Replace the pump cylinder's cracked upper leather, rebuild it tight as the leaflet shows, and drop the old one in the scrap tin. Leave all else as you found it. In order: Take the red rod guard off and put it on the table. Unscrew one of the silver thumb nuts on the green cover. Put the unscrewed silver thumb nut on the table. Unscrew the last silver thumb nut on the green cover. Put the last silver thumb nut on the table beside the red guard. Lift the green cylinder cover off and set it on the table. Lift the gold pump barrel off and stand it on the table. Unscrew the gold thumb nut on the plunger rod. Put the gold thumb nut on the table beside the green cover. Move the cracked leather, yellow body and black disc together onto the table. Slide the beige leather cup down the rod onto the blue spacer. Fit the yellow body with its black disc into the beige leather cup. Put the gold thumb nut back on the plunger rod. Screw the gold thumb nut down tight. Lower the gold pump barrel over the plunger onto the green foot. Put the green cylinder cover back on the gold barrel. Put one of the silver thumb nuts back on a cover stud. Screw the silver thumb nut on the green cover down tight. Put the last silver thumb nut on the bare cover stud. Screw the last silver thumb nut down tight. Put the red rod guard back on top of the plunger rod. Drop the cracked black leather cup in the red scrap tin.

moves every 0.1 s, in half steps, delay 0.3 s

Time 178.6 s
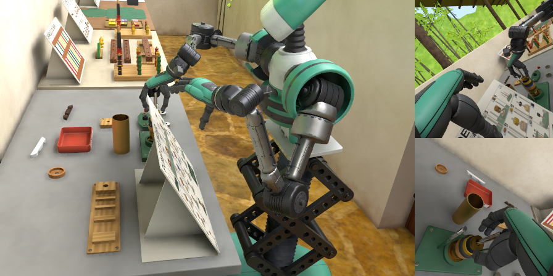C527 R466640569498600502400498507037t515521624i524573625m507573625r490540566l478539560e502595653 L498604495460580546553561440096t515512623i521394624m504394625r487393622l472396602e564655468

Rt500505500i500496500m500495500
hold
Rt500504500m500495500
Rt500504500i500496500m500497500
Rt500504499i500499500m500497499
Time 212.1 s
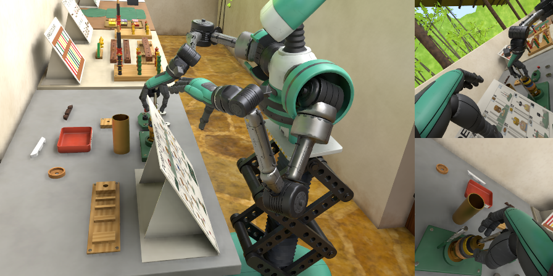C527 R466640569498600502400498506029t515526624i524569625m506570625r490540566l478539559e502591653 L498605495460580546553561440096t515512623i521394624m504394625r487393622l472396602e564655468

Rt501507498i499499499m500498499r500500499
Rm500499499r500500498l501501499
R501520501496502496500t500508498i500498500m500497499l501501498
Rm500498500r500500498
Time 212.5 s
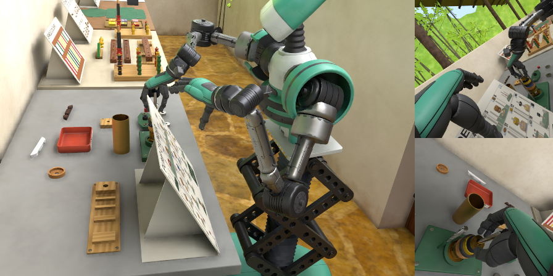C527 R466640569498600502400498506024t515527625i524566625m506566625r490540566l478539559e502591653 L498605495460580546553561440096t515512623i521394624m504394625r487393622l472396602e564655468

hold
R506520503i500499500
Rt501506499i500498500m500497499l500500499
Rt501507499r500501499
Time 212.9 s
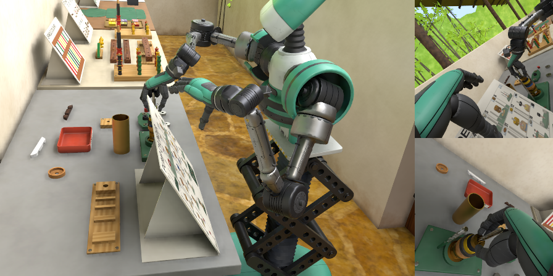C527 R465640569499600502400498506018t515532623i523564625m506565625r490540564l479540558e502591653 L497605495460580546553560440096t515512623i521394624m504394625r487393622l472396602e564655468

Rt501507498i500498499r500501498l500500498
Rt501507498i499498499m500497499
Rt501509497i499496499m500495498r500500498
Rt501510497r500501497l500501498
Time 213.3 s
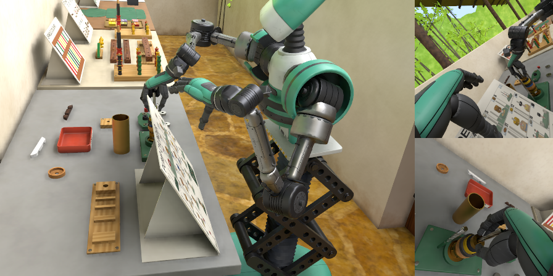C527 R466640569499600502400499506014t515534623i524563625m506564624r490541563l478540558e502591653 L497605495460580546553560440096t515512623i521394624m504394625r487393622l472396602e564655468

Rt501509498m500495499r500500498
Rt500501500i500503501m500501500r500500501l501499500
Rt500491501i501509501m500507501r500501503l500499501
Rt500487501i501512501m500509501r500500504l501498503
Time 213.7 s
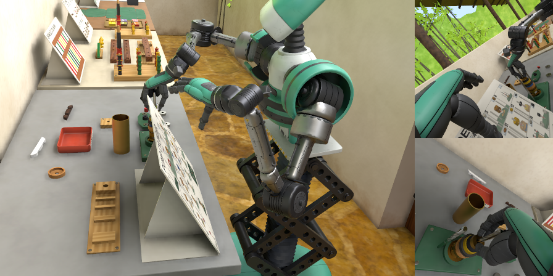C527 R466640569499600502400499506013t515534623i523561624m506564624r490542560l478541556e502591653 L497605495460580546553560440096t515512623i521394624m504394625r487393622l472396602e564655468

Rt500486501m500508501l501498503
Rt500488501r500500502
Rt500490501i500501500m500501500r500500502
Rr500499501l500500501
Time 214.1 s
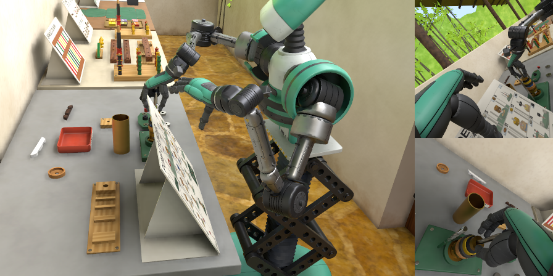C527 R466640569499600502400499506029t515527624i524571625m506571625r490542563l478540558e502591653 L498605495460580546553560440096t515512623i521394624m504394625r487393622l472396602e564655468

R504520501496480496500r500499501e513506524
R504520501496438496500r500499501e536506555
R502516504494428497500t501500500
R499502504493458502500t500504500
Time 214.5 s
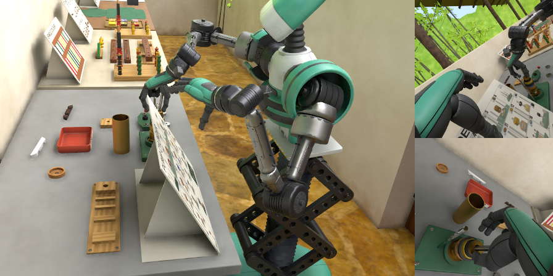C527 R466640569499600502400499504041t515517625i524573625m506573626r490541565l479539560e502591654 L498605495460580546553561440096t515512623i521394624m504394625r487393622l472396602e564655468

Rt500505500l500500499
R501500499497498500500
hold
hold
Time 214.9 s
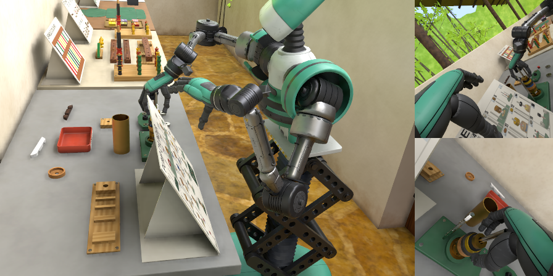C527 R466642570500600501405500467040t515517625i524573625m506573626r490540566l479539561e508593662 L497604496460580545553560440096t515512623i521394624m504394625r487393622l472396602e564654468

Rt500506500i500495500m500495500
hold
Rt500506500i500495500m500495500
Rt500504499i500499500m500498499
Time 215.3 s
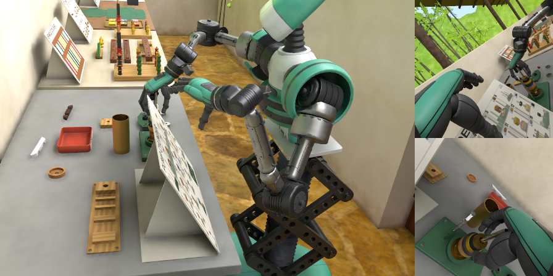C527 R466642569500600500406500467037t515520625i524573625m506573626r490540566l479539560e508593662 L497605495460580546553560440096t515512623i521394624m504394625r487393622l472396602e564654468

Rt501517495i499492498m500492497r500500498l500501498
Rt503530489i498485496m499486494r500500497l501500497
R500498500500482500500t504534485i498483494m499483493r500500497l501500497
R499498499501448499500t503531487i498484495m499485494r500500497l501501497
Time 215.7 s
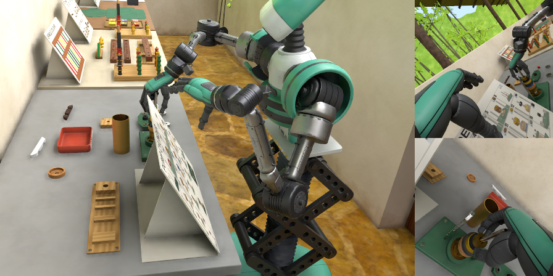C527 R466642569500600500406500467026t515527624i524568625m506567625r490540566l479539560e508593662 L497605495460580546553560440096t515512623i521394624m504394625r487393622l472396602e564654468

R499498499500422500500t503528489r500500497l501500497
R500498500499410501500t502524491i498487496m500487495r500500497l500500498
R500498500497408500500t502520494i498490498m501490497r500500497l500500498
R500498500499410499500t501515496i498492498m501493498r500500497l500500498
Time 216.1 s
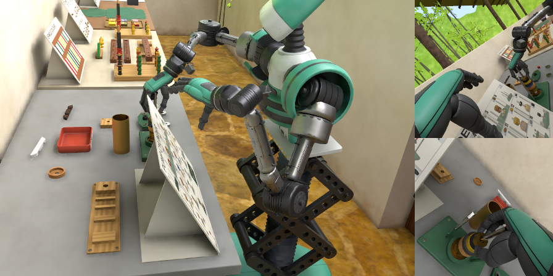C527 R466643569501600501417501445021t515530624i524566625m505565624r490540562l479540556e511594666 L497605495460580546553560440096t515512623i521394624m504394625r487393622l472396602e564654468

R500496500499410499500t501511497i499494498m500495498l500501498e485506486
R500498500497410500500t500508498i499496499m500496499r499501498
R500496500497426500500t500506498i499497499m500497499l500501499
R500494500500462500500r500502499l500501499
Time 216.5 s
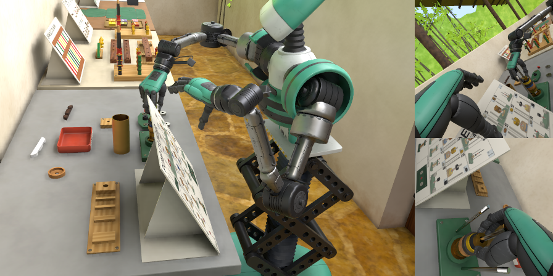C527 R466643569500600501470501405022t515529624i524567625m506566625r491540558l479540553e511596666 L497605495460580546553560440096t515512623i521394624m504394625r487393622l472396602e564655468

R500492500500490500500
R501488501t501510498i500495499m500495498r500502500
R501486501t501516496i499492498m500492497
R500488500t502519494i499490497m500491496r499501499
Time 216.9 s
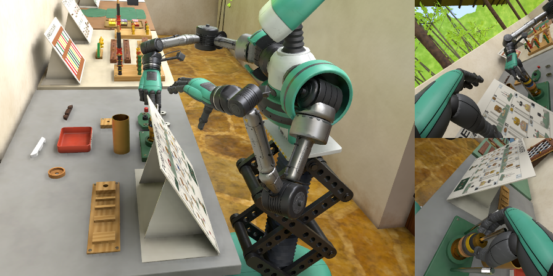C527 R466642569500600500511500401024t515528624i523567625m506566625r490541557l478541552e508598662 L497605495460580545553560440096t515512623i521394624m504394625r487393622l472396602e564655467

R500490500t502518495i499491498m500491497
Rt502516495i499492498m500492497
Rt501515496
Rt501513496i498493498m500493497l500501500
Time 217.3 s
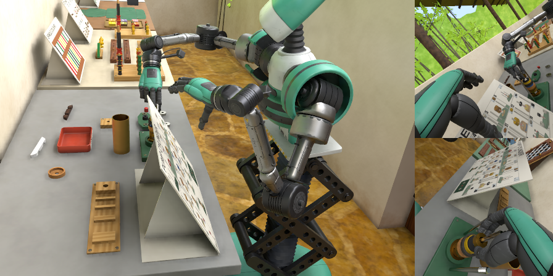C527 R466640569500600500511500401022t515529624i524566625m506565625r490543557l478541551e508597662 L497605495460580546553560440096t515512623i521394624m504394625r487393622l472396602e564655468

Rt501512497i499494498m500494498
R500486500t501511497m500495498
R500460500i499495499
R501436499t501513497i499494499m500494498
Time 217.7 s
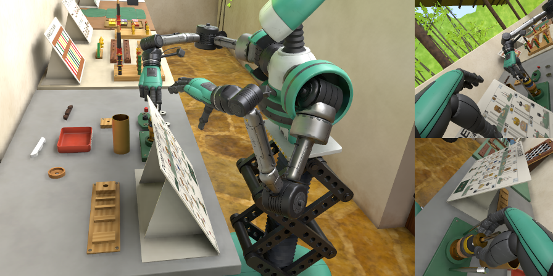C527 R466639569500600500511500401022t515529624i524566625m506565625r490543556l478542551e508597662 L497605495460580546553560440096t515512623i521394624m504394625r487393622l472396602e564655468

R501424499t502514496e498472496
R495426511500502500500i499493498e503468500
R483436533500508500500t501512497i499494498
R468462558500514500500t501510497
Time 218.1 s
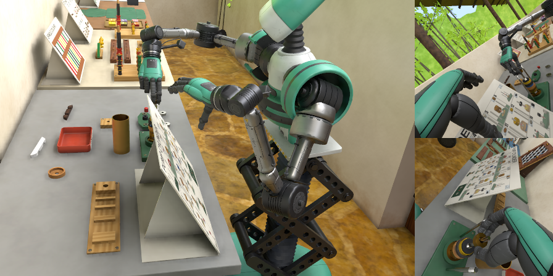C527 R466627569500600500511500401022t515529624i524567625m507566625r490543556l478542551e507593661 L497605495460580546553560440096t515512623i521394624m504394625r487393622l472396602e564655468

R456500579500518500500m500494498
R450528588500522500500t501511497
R450540588501522499500t502515496i499493499m499493498
R450544585500522500500t502518495i498492498m499492497
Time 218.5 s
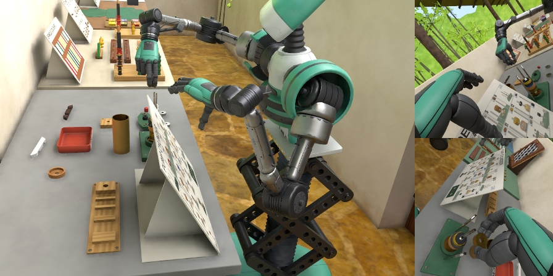C527 R460620580500600500501500400023t515528624i524566625m507566625r490543556l478542551e511591665 L497605495460580546553560440096t515512623i521394624m504394625r487393622l472396602e564655468

R452550584500522500500e528510526
R453554582500520500500t502515496
R453556582500520500500t501513496i499493498m500493497
R454560581500520500500t501512497m500494498
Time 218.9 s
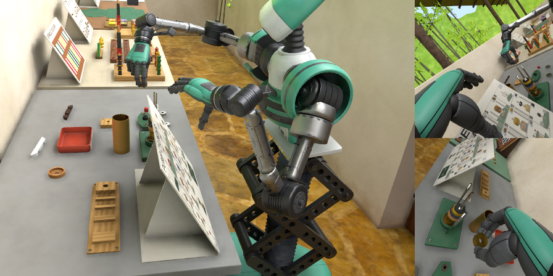C527 R449630599501600499485499401022t515529624i523567625m506565625r490543556l478542551e517595671 L497605495460580546553560440096t515512623i521394624m504394625r487393622l472396602e564655468

R456560579501520501500t501511497i499494498m500495498
R457564575501520501500
R457568572500518500500
R460570569500518500500t501514496i499493498m500494498
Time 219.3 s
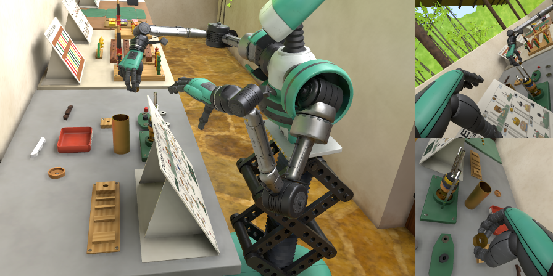C527 R439642617501600499470499405022t515528624i523566625m506565625r490543556l478542551e520598674 L497605495460580546553560440096t515512623i521394624m504394625r487393622l472396602e564655468

R463574566501516501500t501515496m500493498e491514492
R469576556501514501500i499492498
R479572537501510501500
R488564519501506501500
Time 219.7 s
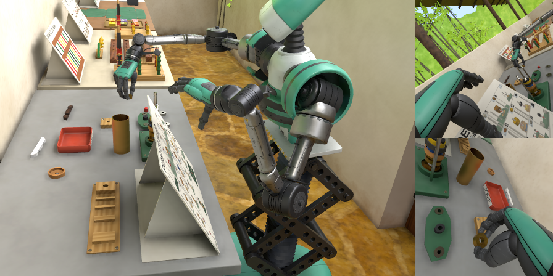C527 R430658633501600499458500409022t515529624i523566625m506565625r490543556l478542551e518602673 L497605495460580545553560440096t515512623i521394624m504394625r487393622l472396602e564655468

R495552506t501514496i499493498
R500538500t500513496
R500526500m500494498
R500516500i499494499
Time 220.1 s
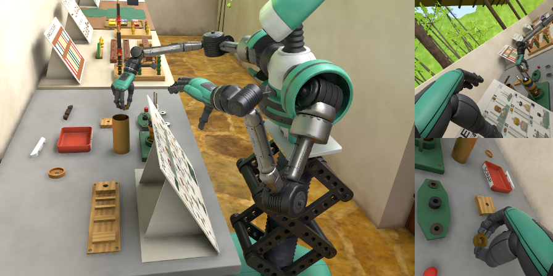C527 R427673638501600499453500412022t515529624i524566625m506565625r490543556l478542551e516607670 L497605495460580545553560440096t515512623i521394624m504394625r487393622l472396602e564655468

R500508500
hold
hold
hold
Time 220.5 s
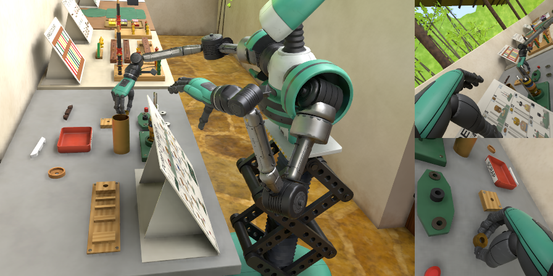C527 R427676638500600500453500412022t515529624i524567625m506566625r490543556l478542551e516609669 L497605495460580546553560440096t515512623i521394624m504394625r487393622l472396602e564655468

Rt501507498i500496499m500496498
Rt500501500i500499500m500499500
Rt500499500i500501500m500501500
Rt500498500i500502500m500502500
Rt500498500i500502500m500502500
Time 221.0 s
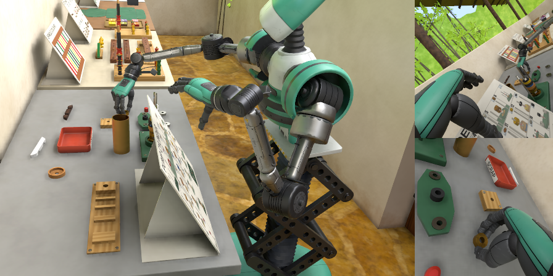C527 R427676638500600500453500412024t515528624i524567625m506566625r490543556l478542551e516609669 L497605495460580546553560440096t515512623i521394624m504394625r487393622l472396602e564655468

Rt500497500i500503500m500503500
Rt500492500i499507500m500508500r500499502l500499501
Rt500490501i499508500m501508500r500500504l501498505
Rt500490501i500507500m501507500r500499504l500499503
Rt501492501i500503500r501497504l501499505
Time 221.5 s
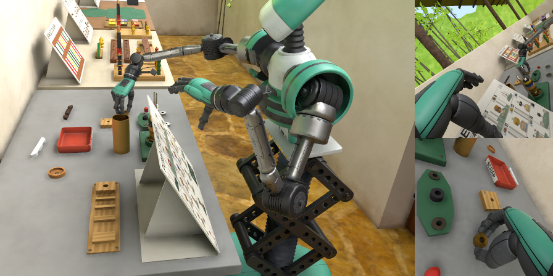C527 R427677638500600500453500412028t515527624i524570625m506569625r490543556l478542551e516609669 L497605495460580546553560440096t515512623i521394624m504394625r487393622l472396602e564655468

Ri500498500m500499500r500498504l500500503
R501502501i500497500r500499505l500500502
R503488500l500500502
R503462497499500499500m500499500
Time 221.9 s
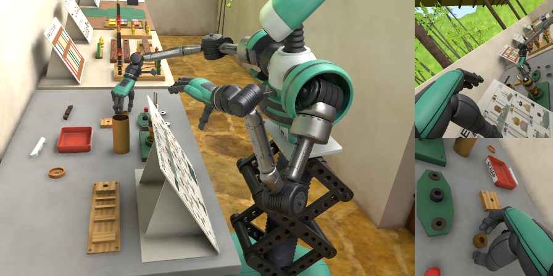C527 R427676638500600500453500412044t515518624i523578625m507577625r490540562l478540556e516609669 L497605495460580546553560440096t515512623i521394624m504394625r487393622l472396602e564655468

R509434484t500502500
R521418463497504497500t500504500l501499501e521466522
R532414445497506494500e519464521
R539420435497506492500
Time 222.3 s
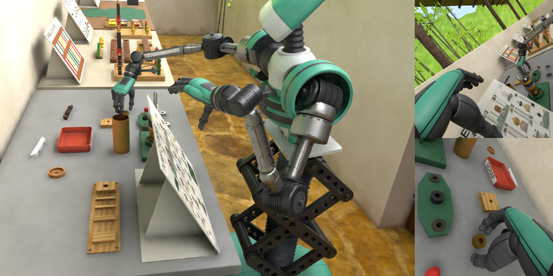C527 R427671637501600499453500412045t515515625i523575625m506575625r490540566l478540559e517606671 L497605495460580546553560440096t515512623i521394624m504394625r487393622l472396602e564655468

R540428431495506490500
R541432427494506492500
R543434425496506493500
R543436422494506492500
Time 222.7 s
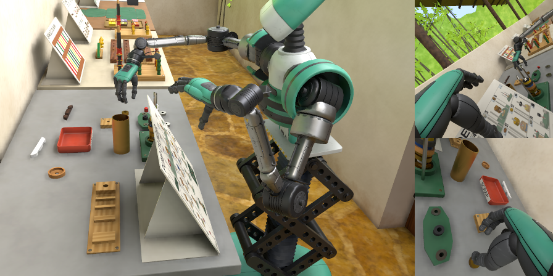C527 R434654625505600497449500414041t516518625i523575625m506575625r490540566l479539559e521600675 L497605495460580546553560440096t515512623i521394624m504394625r487393622l472396602e564654468

R544438421495506490500
R546442419495506490500e490480493
R546444419494506492500 Le504500496
R547446418494506492500
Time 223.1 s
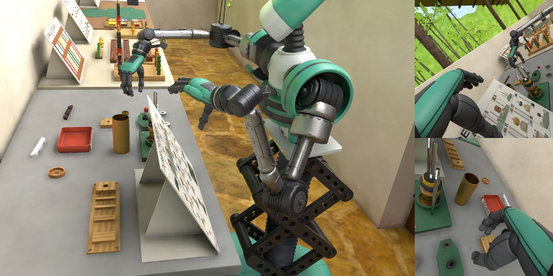C527 R444639608510599493445499416041t516519625i523575625m506575625r490540566l479539559e522597676 L497605495460580546553560440096t515512623i521394624m504394625r487393622l472396602e564654468

R547446418494506492500
R548456416494508492500
R546462419494508492500
R540472428494506492500
